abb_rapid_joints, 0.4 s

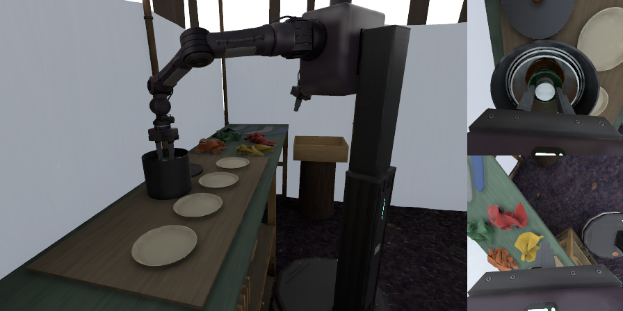R joints 115 74 -124 126 -66 -14 48, 439 -297 1065, 31 0 -95, -95 -1 -31, 0. L joints 86 62 -111 66 -68 7 39, 488 508 958, -2 3 -100, -83 -56 1, 41. Torso joints 865. Base. Camera -447 923 1266, 73 -61 -30, -65 -76 -4
T_ROB_R: MoveAbsJ [115.1,74.0,-124.1,125.6,-65.9,-13.8,47.6], vmax, fine, tool0;
T_ROB_R: g_MoveTo 0.0;
T_ROB_L: MoveAbsJ [86.3,62.3,-110.9,65.9,-68.4,6.7,39.3], vmax, fine, tool0;
T_ROB_L: g_MoveTo 40.9;
Set_torso [865.1];
Set_base [0.0,0.0,0.0];

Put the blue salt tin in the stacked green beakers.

T_ROB_R: MoveAbsJ [115.0,73.9,-124.1,125.5,-65.9,-13.8,47.7], vmax, fine, tool0;
T_ROB_L: MoveAbsJ [83.5,60.9,-110.9,63.7,-65.9,7.1,39.3], vmax, fine, tool0;
T_ROB_L: g_MoveTo 38.2;
Set_base [0.0,0.1,0.0];
